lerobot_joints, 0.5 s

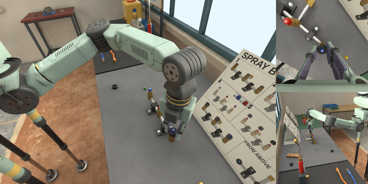R joints -22 108 87 90 72 92 -114, 718 -225 890, 0 0 -100, 71 -70 0, 27. Torso joints 576. Base. Camera 575 -465 1313, 12 73 -68, 97 -23 -8
{"j1.pos": -22.2, "j2.pos": 108.4, "j3.pos": 87.4, "j4.pos": 89.9, "j5.pos": 71.7, "j6.pos": 92.4, "j7.pos": -114.0, "grip.pos": 23, "t1.pos": 575.7, "forward.pos": 0.0, "left.pos": 0.0, "turn_left.pos": 0.0}

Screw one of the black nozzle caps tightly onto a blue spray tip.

{"j1.pos": -22.0, "j2.pos": 104.1, "j3.pos": 83.2, "j4.pos": 90.1, "j5.pos": 75.9, "j6.pos": 96.4, "j7.pos": -51.6, "grip.pos": 0, "t1.pos": 575.8, "forward.pos": -0.2, "left.pos": -0.1, "turn_left.pos": 0.0}
